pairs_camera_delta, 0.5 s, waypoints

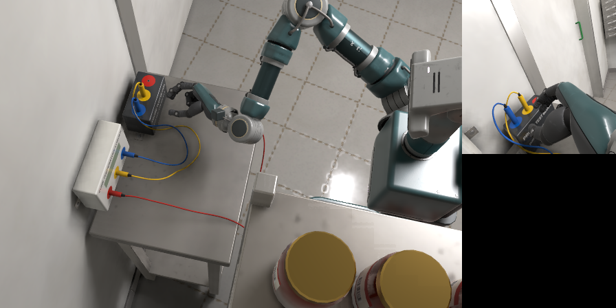R -154 -134 1241, -91 16 39, -7 -97 22, 30, tips 15 24 124, 24 69 125, 6 69 125, -10 40 66, -21 39 59. Base. Camera 1211, 3 -41 -91

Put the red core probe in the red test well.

position x=+46 y=-2 z=+20 rotation rx=+11.3 ry=+16.4 rz=-25.9 thumb thumb_x=+0 thumb_y=+0 thumb_z=+0 index index_x=+0 index_y=+0 index_z=+0 middle middle_x=+0 middle_y=-1 middle_z=-1 ring ring_x=+0 ring_y=+0 ring_z=-1 little little_x=-1 little_y=+0 little_z=+0 | base forward=+0 left=+0 turn_left=+0.0
